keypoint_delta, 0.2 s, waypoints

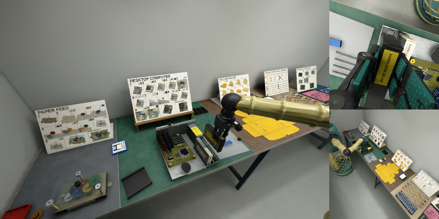R 306 524 473, 0 100 -1, -94 0 -35, 25. Base. Head -10 35. Camera 726, 0 58 82, 100 0 0

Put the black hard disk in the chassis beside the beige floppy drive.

R501535499476501492523501509 B500500500 E501500
